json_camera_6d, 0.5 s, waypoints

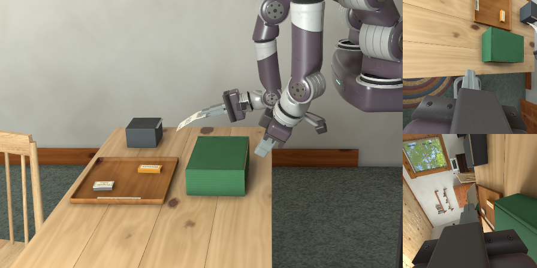R 15 -69 1747, -94 24 23, 31 90 31, 0. L 148 40 1297, -36 64 68, 27 -62 73, 0. Base. Camera 1520, -5 -93 -36
{"right": {"position": [0.015, -0.069, 1.747], "rotation": [0.129, -0.363, 0.923, 0.308, 0.899, 0.311], "gripper": 0.000}, "left": {"position": [0.148, 0.040, 1.297], "rotation": [-0.895, -0.444, -0.049, 0.269, -0.624, 0.734], "gripper": 0.000}, "base": [0.000, 0.000, 0.000]}

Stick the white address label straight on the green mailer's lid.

{"right": {"position": [0.084, -0.027, 1.640], "rotation": [0.129, -0.368, 0.921, 0.303, 0.899, 0.317], "gripper": 0.000}, "left": {"position": [0.148, 0.040, 1.297], "rotation": [-0.894, -0.445, -0.050, 0.269, -0.624, 0.734], "gripper": 0.000}, "base": [0.000, 0.000, 0.000]}
